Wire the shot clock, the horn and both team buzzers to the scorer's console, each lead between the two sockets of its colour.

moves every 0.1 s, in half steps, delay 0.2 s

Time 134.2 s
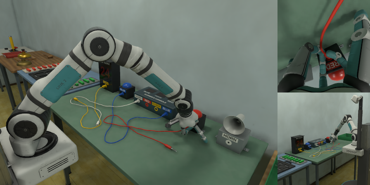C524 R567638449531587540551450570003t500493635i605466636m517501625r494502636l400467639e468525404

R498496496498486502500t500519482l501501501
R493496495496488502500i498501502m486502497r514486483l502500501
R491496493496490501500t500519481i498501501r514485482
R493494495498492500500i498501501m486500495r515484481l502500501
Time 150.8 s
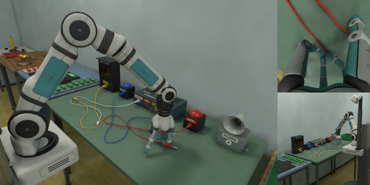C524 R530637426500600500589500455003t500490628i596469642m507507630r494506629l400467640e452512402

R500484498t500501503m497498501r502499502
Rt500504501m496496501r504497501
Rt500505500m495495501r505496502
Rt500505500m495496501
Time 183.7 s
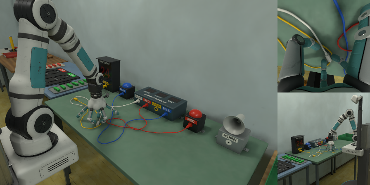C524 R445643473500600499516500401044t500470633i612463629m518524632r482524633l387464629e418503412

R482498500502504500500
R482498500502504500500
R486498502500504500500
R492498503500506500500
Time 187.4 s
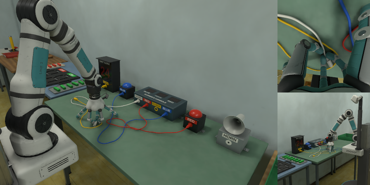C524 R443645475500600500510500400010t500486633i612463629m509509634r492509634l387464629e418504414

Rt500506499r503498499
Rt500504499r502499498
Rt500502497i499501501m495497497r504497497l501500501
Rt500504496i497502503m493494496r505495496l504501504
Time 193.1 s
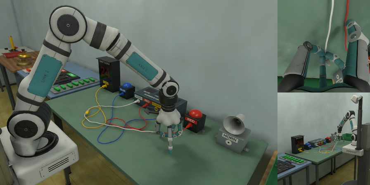C524 R541629420511599508594487530002t500492632i589471645m508507633r492505633l411471645e452512397

R583496451501456496500
R583498451503458496500
R581496451503458496500
R579496454501458496500
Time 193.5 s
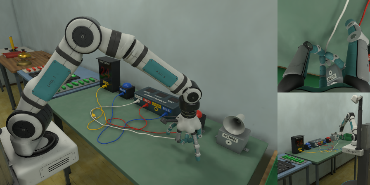C524 R559629410510599513579484559002t500492632i589471645m508507633r492504633l411471645e465520393

R577496456501458496500
R570504463501464496500
R563510474501470496500
R551520491502480498500t500506495m493494494r508496494l501501501
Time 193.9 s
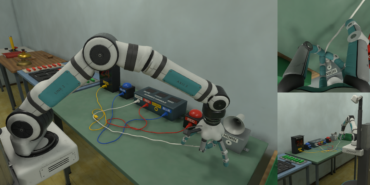C524 R577628400507598517557482580002t500492632i589471645m508507633r492504633l411471645e478533388

R539530509500490498500t500503497m495496496r506498496
R529536521500496498500t500502498m495497497r506499497
R523534525
R519526520
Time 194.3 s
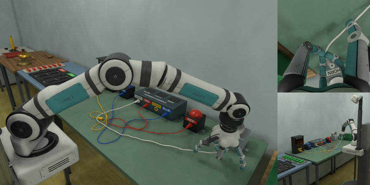C524 R587634399506598519547481586002t500492632i589471645m508507633r492504633l411471645e486546388

R512514515t500503498l499499499
R505504507
R502498504500500498500
R500498502i501500500
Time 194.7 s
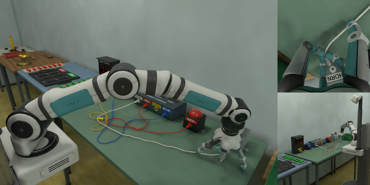C524 R591639403506598519546480586002t500492632i589471645m508507633r492504633l411471645e489552390

hold
hold
hold
hold
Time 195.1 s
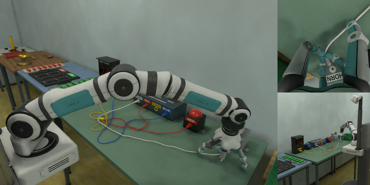C524 R592640404507598519546480586002t500492632i590471645m508507633r492504633l410471645e489552390

hold
R494496501
hold
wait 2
R503496506
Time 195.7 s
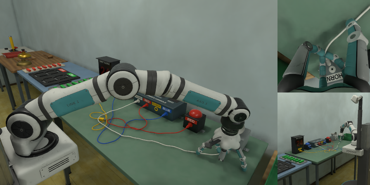C524 R591639404507598519546480586002t500492632i590471645m508507633r492504633l410471645e488551390

R505494511502498498500
R508494515502496498500
R508494517502496498500
R508498515
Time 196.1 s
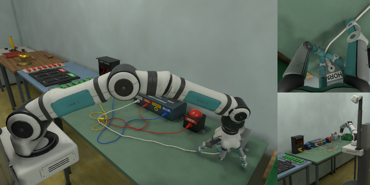C524 R593639406507598520545479587002t500492632i590471645m508507633r492504633l410471645e489553391

R507498511
R505496505
R502496504
R500498502
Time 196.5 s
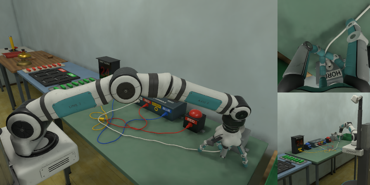C524 R595639409508598520544479587002t500492632i590471645m508507633r492504633l410471645e490556392

hold
R498496500
hold
hold
hold
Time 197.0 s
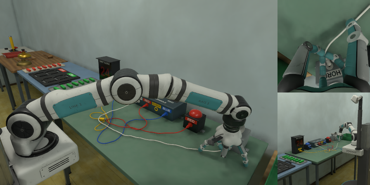C524 R595639409508598520544479587002t500492632i590471645m508507633r492504633l410471645e491556392

R500496500
R502496500
R502498502
R502498504
R503498506505502495500
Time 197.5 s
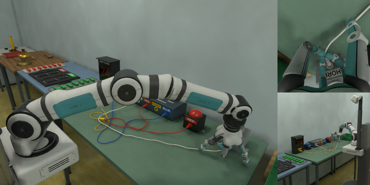C524 R596639409508598520544479587002t500492632i590471645m508507633r492504633l410471645e491558392

R501496504513502490500
R498492502519504488500
R498492502521504487500t500504497m494496496r506498496
R500494502513502490500i499500500r507497496
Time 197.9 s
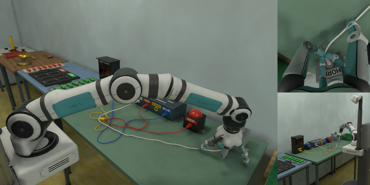C524 R596638410513595528544469584002t500492632i590471645m508507633r492504633l410471645e489553390

Rt500505496m494495495r507497495
R498496502502500500500t500506495m493494494r508496494
Rt500507494r508496494
Rm492494493r508495494
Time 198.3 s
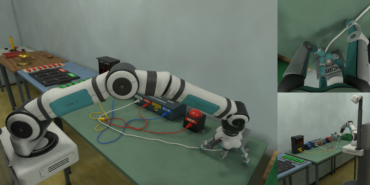C524 R597638410517593533544463582002t500492632i589471645m508506633r492504632l410471645e488551389

Rt500510492i501500500m491492491r510494492l499500500
R501496504t500516485i503499499m487487485r514488485l497499499
R503496506t500521478i502499499m484483478r516484478l498500499
R505498507500502498500i500500499m485483479r516485479l501500500
R505498509500504498500t500520479i499501501l502501501
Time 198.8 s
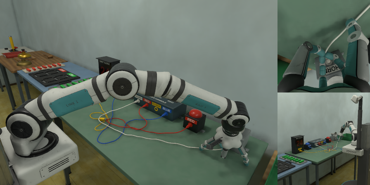C524 R597638410517593534544462582000t500494630i591470644m506505632r493502631l408470644e488551389

R505498511502506498500t500519480i499501501m486485481
R505496511502506498500i498501501
R507496511502504498500
R508496513502504498500l501500500
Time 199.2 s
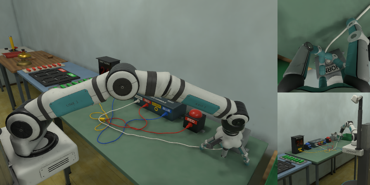C524 R598638411519592534546461580000t500495630i591471644m505503630r493500630l410471644e488551389

hold
hold
hold
hold
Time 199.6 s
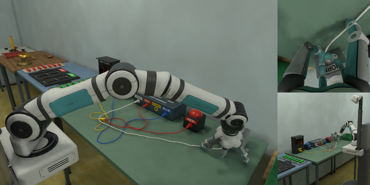C524 R598638412521592534547460578000t500495630i589471645m506503630r493500630l411471645e488551389

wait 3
R501496504498496500500
R498496500498494500500
R496496497500494500500
R493496495500494500500
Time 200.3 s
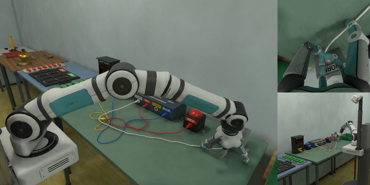C524 R598638412520592534546460580000t500495630i589471645m506503630r493500630l411471645e488551389

R493496495
R494496497500498500500
hold
hold
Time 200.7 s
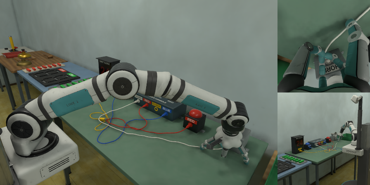C524 R598638411519592535543460581000t500495630i589471645m506503630r493501631l411471645e488550389

hold
R498496500
Rr517486480
R496496499
hold
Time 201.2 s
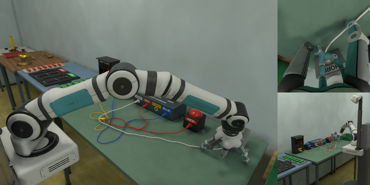C524 R598638412519592535543460581000t500495630i589471645m506503630r493501631l411471645e488551389

R498498500t500520479
hold
hold
Rm485484481
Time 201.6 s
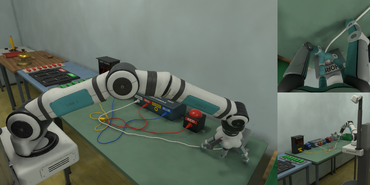C524 R598638412519592535543460581000t500495630i589471645m506503630r493501631l411471645e488551389

Rt500519479m486485481r516486480
R496496499t500510487i506498497m491492488r511494487l494498497
R496496497t500492498i516495491m503508498r499510499l487496493
Rt500479501i519494488m511520502r492520502l482494489
Rt500476503i515495489m511520503r489520502
Rt500479504i511496491m512521504r488522503l489497491
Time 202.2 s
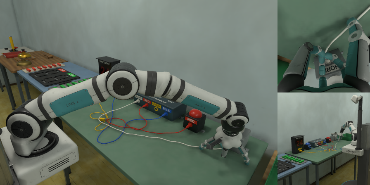C524 R598638411519592535543460581002t500492629i599468640m507506629r492504629l403468641e488551388

Rt500491502m506509502r494512502l492498493
R498500500t500498501m502503501r499505501
Rt500501500m499499500l497499498
R498498500m499498500
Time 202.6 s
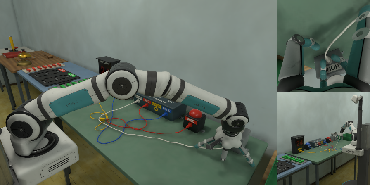C524 R597638411519592535543460581046t500469633i613463629m519526633r482524632l389464631e488550388

R496496499
R496496499r499502501
R494494497
R493490493498500500500r500500501
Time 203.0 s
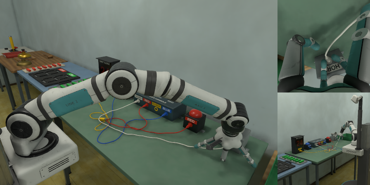C524 R597638411519592535543460581045t500470633i613463629m518524633r483525632l387463629e488550388

R491482489496500502500r500499500
R488470485493500507500
R484456482489500511500
R479446478489500511500
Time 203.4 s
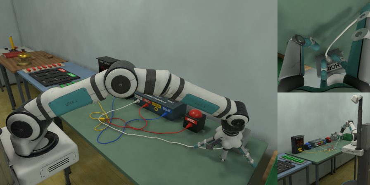C524 R596636409518592534544461581045t500470633i613463629m518524633r482525633l387464629e487549388

R473440477491500509500
R458448483495506507500
R441460493499514504500
R424480508499524504500
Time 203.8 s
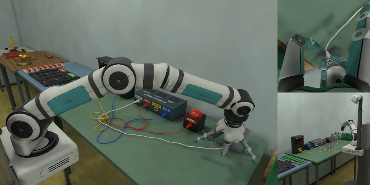C524 R591624404511596527547471583045t500470633i613463629m518524633r482525633l387464629e483541388

R413496517499528504500
R412504523499530506500
R418504520499528506500
R438502516499520504500
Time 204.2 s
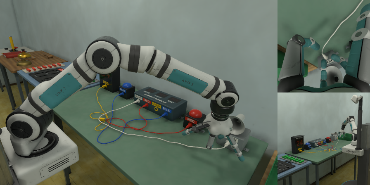C524 R575622406513596524562473574045t500470633i613463629m518524633r482525633l387464629e470525389

R459500511499514504500
R480500505
hold
hold
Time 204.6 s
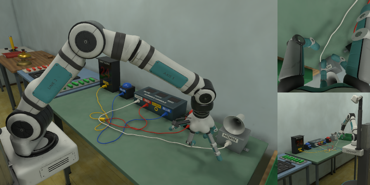C524 R564622409513597522572476565045t500470633i613463629m518524633r482525633l387464629e463519391

hold
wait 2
Rt500498502m501502502r499502502
Rt500485510m508512510r492512510
Rt500469515m521530516r479529516
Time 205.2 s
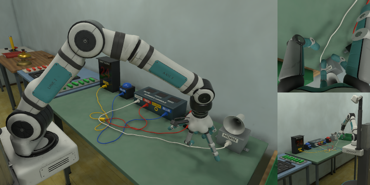C524 R564623409513597521573476564045t500469633i613463629m518524633r482525633l387464629e463519391

Rt500449512m530542512r470541512
Rt500457505m527537504r473537504
Rt500471499
Rt500488497m507509497
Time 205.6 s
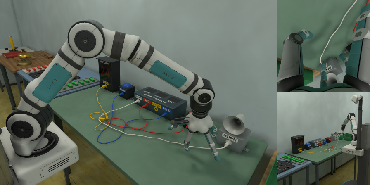C524 R564623409513597521573476565141t500422649i613463629m546564649r454563649l387464629e463519391

Rt500496498
Rr499501499
R494498503500502500500t500506500m498498500r502497500
R489498507500504500500t500510500m496495500r504494499
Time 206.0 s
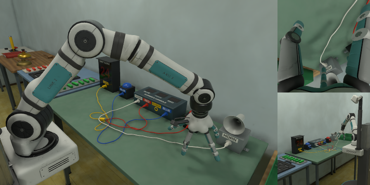C524 R564623409513597521573476565158t500410647i613463629m553573647r447573647l387464629e463519391

R476498517500508500500t500512500m494492500r505492500
R463498529498514502500t500510500m494491500r506492500
R452498538499520504500t500507500m494491500r506492500
R447498543499522504500t500505500m494491500r506491500
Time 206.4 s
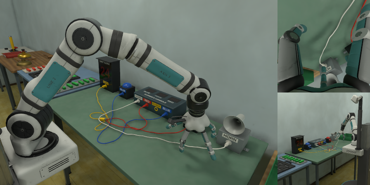C524 R559623412513597520577477560142t500423647i613463629m547564647r453564647l387464629e460516392

R445498545499522504500t500504500m494491500r506492500
R445498545501522504500t500505500m493491500r506492500
R445498545501522504500t500506500m493491500r507491500
R445498543499522504500t500507500m493491500r506491500
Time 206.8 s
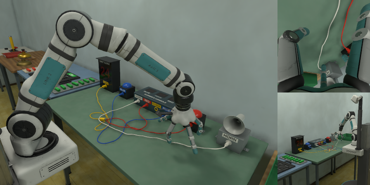C524 R548623422514598517586480546121t500429647i613463629m539554647r460555647l387464629e452511396

R445498545499522504500t500508500m493491500r506491500
R445498545499522504500t500508500m493491500r506491500
R447498545501522504500t500508500m493490500r507491500
R447498543501522504500t500508500m493490500r507491500
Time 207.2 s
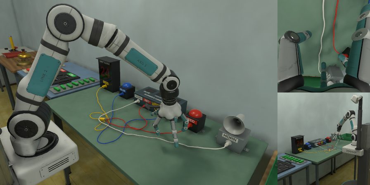C524 R538623430514598514593482533100t500437647i613463629m532545647r467545647l387464629e446509398

R445498543499522504500t500508500m493490500r507490500
R445498543499522504500t500509500m493490500r507490500
R447498543501522504500t500510500m493490500r507490500
R447498543501522504500t500511500m493490500r507490500
